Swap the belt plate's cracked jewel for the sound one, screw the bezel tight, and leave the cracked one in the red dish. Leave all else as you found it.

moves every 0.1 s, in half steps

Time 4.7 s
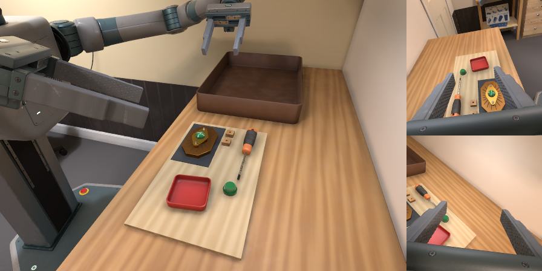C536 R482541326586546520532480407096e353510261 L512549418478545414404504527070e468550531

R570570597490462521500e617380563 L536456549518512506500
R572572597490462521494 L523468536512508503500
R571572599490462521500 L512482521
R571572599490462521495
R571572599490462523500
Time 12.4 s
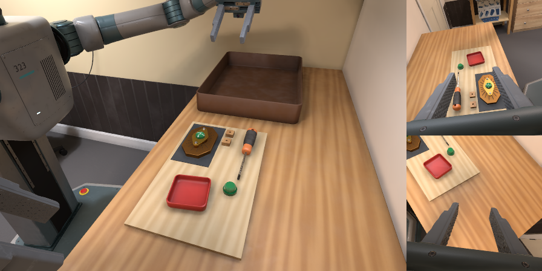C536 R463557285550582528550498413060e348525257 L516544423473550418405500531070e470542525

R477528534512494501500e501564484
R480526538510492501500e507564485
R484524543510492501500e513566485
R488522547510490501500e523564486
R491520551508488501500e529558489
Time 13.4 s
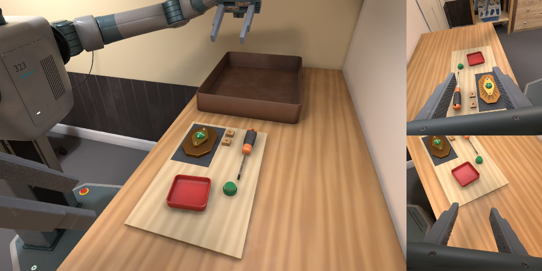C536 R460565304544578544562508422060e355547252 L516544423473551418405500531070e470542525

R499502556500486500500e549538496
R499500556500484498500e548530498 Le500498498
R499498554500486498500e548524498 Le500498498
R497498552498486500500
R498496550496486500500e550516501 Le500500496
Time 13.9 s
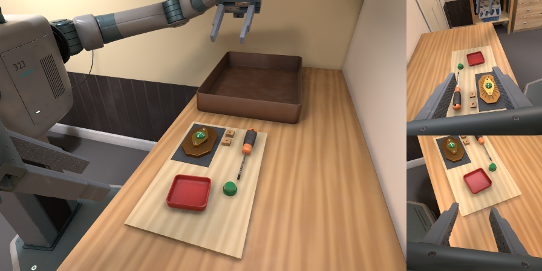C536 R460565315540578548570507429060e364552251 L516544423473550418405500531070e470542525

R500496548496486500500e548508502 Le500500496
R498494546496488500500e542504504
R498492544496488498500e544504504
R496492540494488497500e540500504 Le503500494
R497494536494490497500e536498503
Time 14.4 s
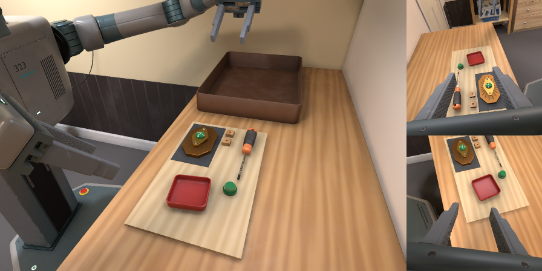C536 R460565324536579549576504435060e373554252 L516544423473551418405500531070e470542525

R495494532494490499500e532496505
R495494530496492500500e532496505
R495494528496492500500e530498505
R498494524496494500500e528498505
R498494522496494500500e524494504
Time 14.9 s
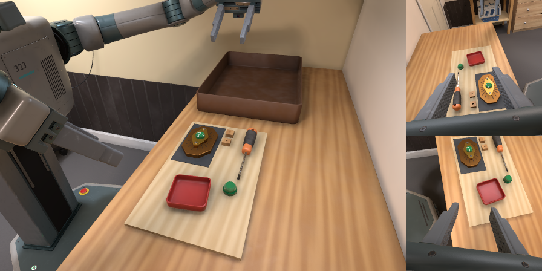C536 R460564329534581548580502440060e378553253 L516544423473550418405500531070e470541525

R496494518496494500500
R497496516496496498500
R497496512496496498500
R497496510
hold
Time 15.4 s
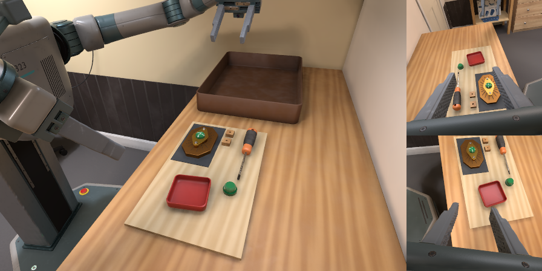C536 R460563332533582547581500442060e381552253 L516544423473550418405500531070e470541525

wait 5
R498498504
hold
hold
hold
R515504515500498500460
R534512529498496502500
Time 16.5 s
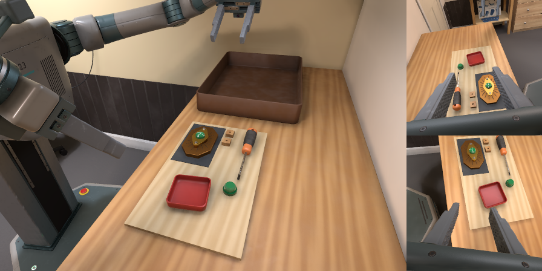C536 R461564333533582547582500442041e382552253 L516544423473551418405500531070e470541525

R560522550498492502500 L498498502
R581530563498490502500
R593534577498488500500e627516544
R601536581498488500507e628514552
R603538584496488500500e631516562
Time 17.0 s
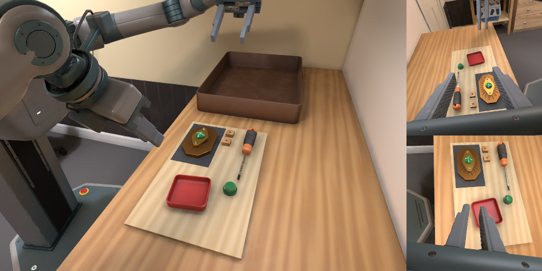C536 R479571347528583548586501449027e405555260 L516544423473551418405500531070e470541525

R605538586496488500515e626518568
R605540586496488500500
R607538584496488500508
R605540584496488500500
R605540584498486500507
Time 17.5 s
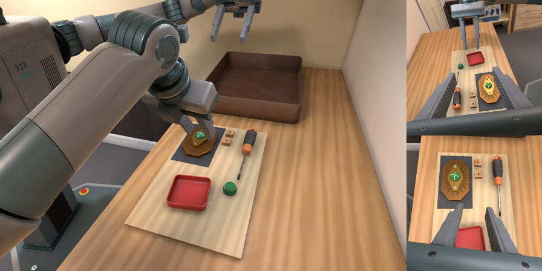C536 R501579364522585548591501458050e430558275 L516544423473551418405500531070e470541525

R605540584498486500500
R605538582498488500507
R603538580496488498500
R596534575496490498504
R579530561498492498500
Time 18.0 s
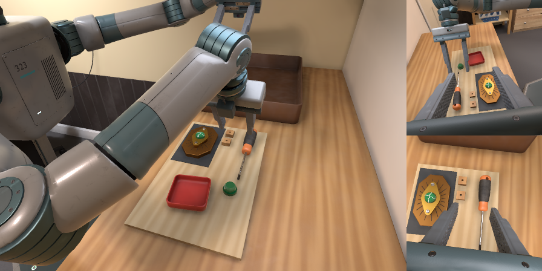C536 R522587381516586549594501467061e449561295 L516544423473550418405500531070e470541525

R558520545498494498500
R534512527
hold
hold
hold
R500498498
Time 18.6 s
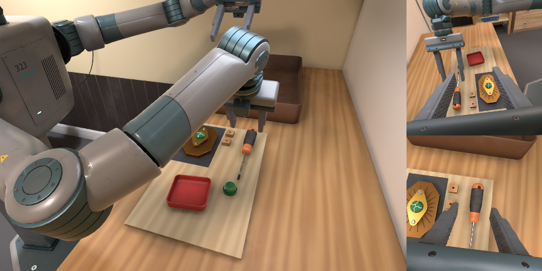C536 R528590386516586549595500469061e454561304 L516544423473550418405500531070e470541526

hold
Re500492500
R498496500e500470496
R498496500e497454490
Re495448490 Le503506494
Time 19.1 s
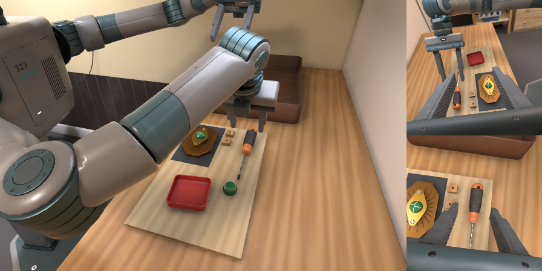C536 R528590386516586549595500469061e454557302 L516544424473550418405500531070e470541526

Re495448491
Re495444493
Re494454495
hold
hold
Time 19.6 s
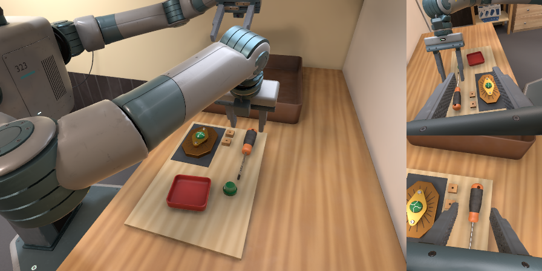C536 R528590386516586549595500468061e452547300 L516544423473550418405500531070e470542525

hold
hold
R498512500500500500497
R500528500500500500494
R500544498
R500552498500498500497
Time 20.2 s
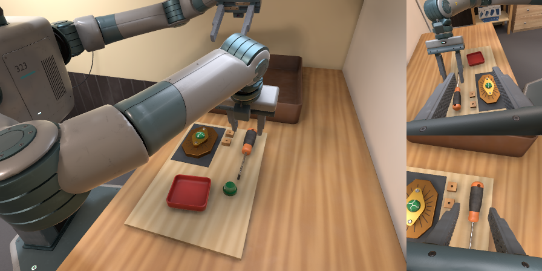C536 R529594385516586549595500468055e452548300 L516544423473550418405500531070e470542525

R500554498
R500554498500498500497
R500554498
R500550498
R500542498
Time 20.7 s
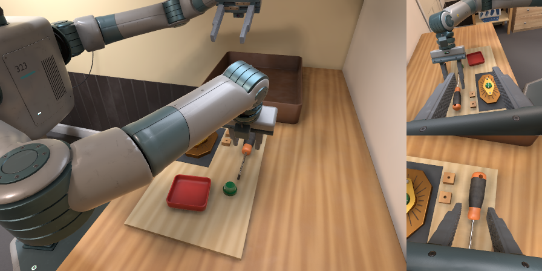C536 R529605385515586549595501470049e452555300 L516544423473550418405500531070e470542525

R500530498
R498518500
hold
hold
R498498500
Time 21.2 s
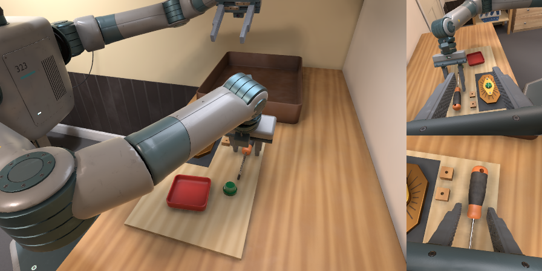C536 R529610385515586549595500470049e452557299 L516544423473550418405500531070e470542525

R498498500500500498460
R498498500500500498460
R498498500500500500460
R498498500500500500490
R498498500500500500490
R498498500500500500490
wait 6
R498498498
hold
hold
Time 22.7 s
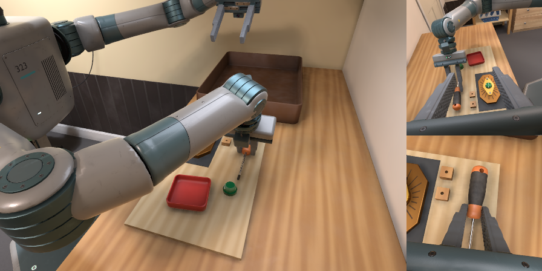C536 R529610385516586549595500470026e452557299 L516544423473550418405500531070e470542525

R498480498 L496500496
R496458500 L495504491500500500496
R490424503504500498500 L491508485
R477400506510500497500 L490512479500500500495
R457388510523500492500e472474459 L488516473
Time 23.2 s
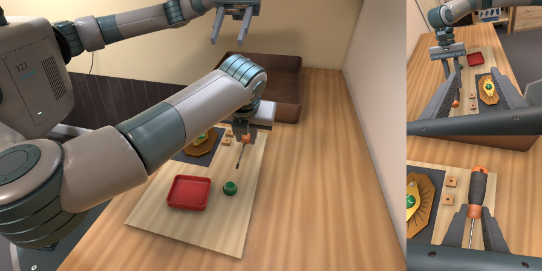C536 R528597385517584551595500469026e451553298 L515546421473550418405500531063e470542525

R438386515533500489500 L487518469502500500496
R424390517539498487500 L487520467
R418390519543498488500 L487520469
R418394519543498488500 L488518473
R422400519541498488500 L490514477500500500497
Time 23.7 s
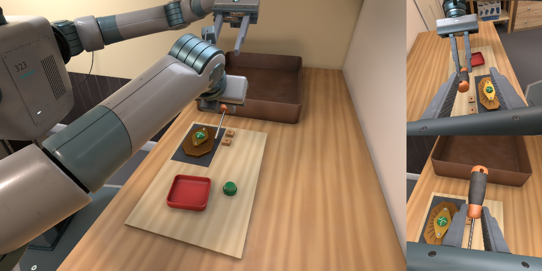C536 R513575389524565572595499469026e439553284 L513550415473551418405500531056e471544523

R436418514533500489500 L492510481
R451438512525500492500 L493508487
R471464507
R486482505508498499500 L496502498
hold
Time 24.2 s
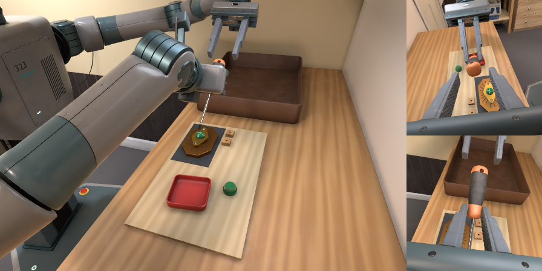C536 R505565391526553580595500470026e432555277 L512551412473551418405500531056e472545522

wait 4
R498498502
L498498502
hold
hold
R496498502 L491508485
L487518467500500500494
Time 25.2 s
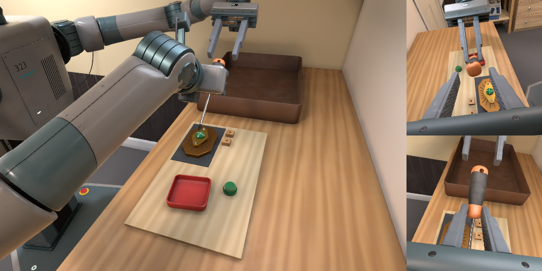C536 R505565391526553581595500470026e432556277 L512552411473551418405500531056e472545522

L479532446
L478538434500500500493
L476540434
L477536438
L480528452
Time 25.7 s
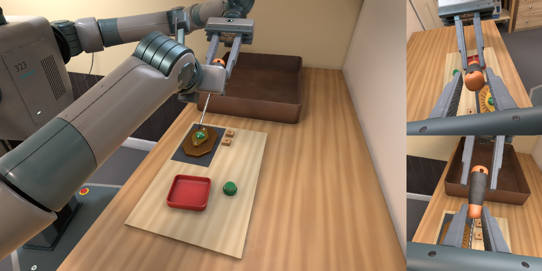C536 R505566391526553581595500470026e432556277 L507560398473551419405499531044e474549517

L485518465
L490510481
L495504491
hold
hold
L498498502498500500460
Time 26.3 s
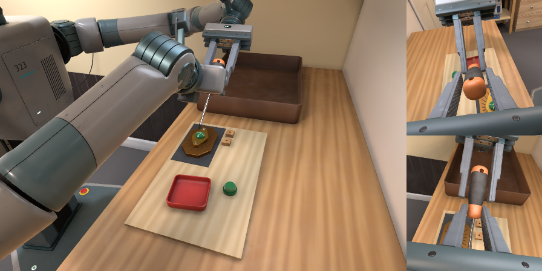C536 R505566391526553581595500470026e432556277 L506562395473551418405500531044e475551515

L498498502498500500460
L498498502500500500461
hold
hold
hold
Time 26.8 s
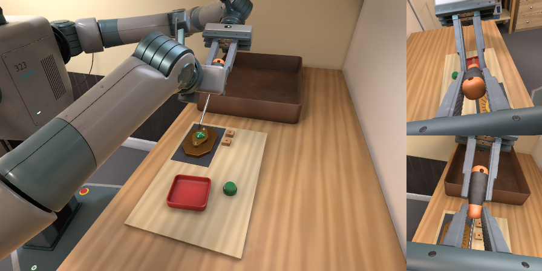C536 R505566391526553581595500470026e432556277 L506562395473551418405499531033e475551515

R498498502500500500520
hold
hold
hold
R497496494500500500503
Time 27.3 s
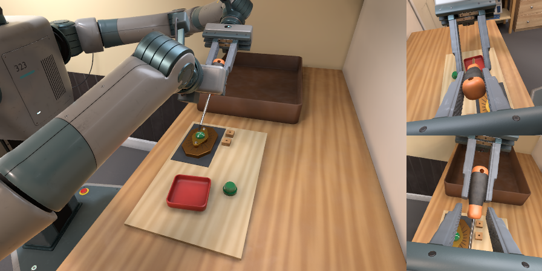C536 R505566391526553581595500470049e432556277 L506562395473551418405499531033e475551515

R492490481
R485484463500500500507
R479476444e464492471
R474472429500500500506
R473468423
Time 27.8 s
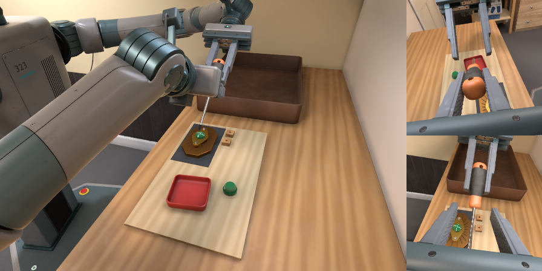C536 R502562381526553581595500469062e426555273 L506562395473551418405499531033e475551515

R474472429500500500503
R479476444
R485484465
L498498502
hold
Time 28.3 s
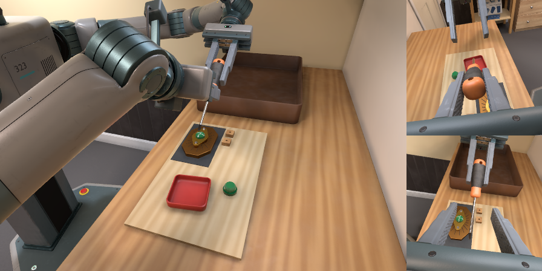C536 R499558371526553581595500469065e419554268 L506562395473551418405499531033e475551515

hold
hold
R491518507498500500500 L496498504506500497500
R485540513496500500500 L493500505512500495500
R474574524494500501500 L489502507523500490500
R467598531492500503508 L489502511533500489500
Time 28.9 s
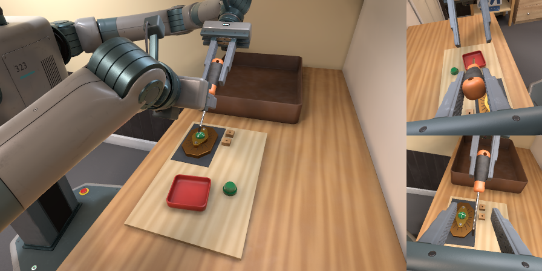C536 R496566373526555580595500469066e418556267 L505563395475559423405500531033e475547514

R466618539490500503500e498530500 L487502513539500487500e501420472
R470626543490500503523 L487502515543500486500
R482626547490498503500 L486504517544500484500
R492620547490498503512 L486504519544500484500
R500598540 L488502519544500484500
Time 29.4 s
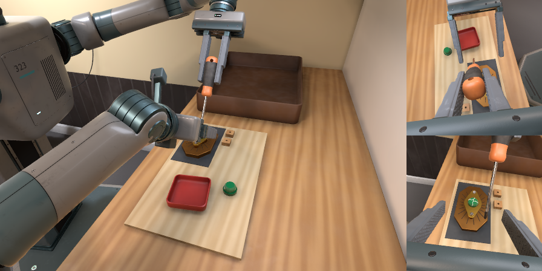C536 R492592382524561576595500470109e420563268 L503564398482581445405500531033e475531508

R505572531494500501500 L488500519545500486500
R502542518 L486498517545500486500
L486498519546500484500
L486498519546500484500
L486496521544500484500
